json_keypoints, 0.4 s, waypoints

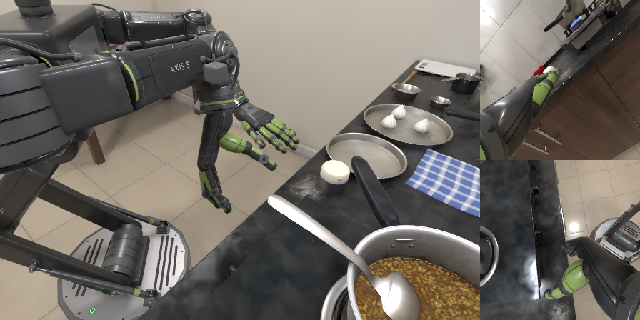R 443 -347 121, 67 -30 -68, -75 -29 -60, 92, tips 15 -7 124, 21 100 125, 4 100 125, -12 101 122, -28 100 105. L 516 -99 7, 30 -30 -91, -54 73 -42, 28, tips 55 -104 75, 27 -141 101, 5 -153 102, -17 -145 97, -39 -121 88. Camera 394 -712 458, 8 79 -61, 100 -9 1
{"right": {"points": [362.9, -311.7, 203.0, 484.5, -331.2, 154.5, 401.1, -363.2, 87.2], "thumb": [15.1, -6.6, 124.1], "index": [20.7, 100.1, 125.2], "middle": [4.2, 100.3, 125.4], "ring": [-12.3, 100.9, 121.8], "little": [-27.6, 99.8, 104.8]}, "left": {"points": [480.7, -63.2, 115.7, 503.4, -81.3, -3.2, 529.5, -116.4, 16.9], "thumb": [55.3, -103.9, 74.7], "index": [26.8, -140.7, 100.5], "middle": [4.8, -153.4, 101.8], "ring": [-17.5, -145.0, 97.3], "little": [-39.3, -120.9, 87.9]}}

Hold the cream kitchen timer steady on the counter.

{"right": {"points": [424.6, -287.9, 227.3, 533.0, -339.5, 171.3, 459.0, -295.2, 99.6], "thumb": [15.0, -6.5, 124.1], "index": [20.7, 99.6, 125.6], "middle": [4.2, 100.2, 125.5], "ring": [-12.7, 101.2, 122.1], "little": [-27.6, 100.0, 105.0]}, "left": {"points": [480.5, -63.5, 115.7, 503.2, -81.6, -3.2, 529.3, -116.8, 16.9], "thumb": [54.9, -103.7, 74.7], "index": [27.1, -143.4, 97.0], "ring": [-17.4, -144.2, 97.8], "little": [-40.2, -123.6, 84.4]}}
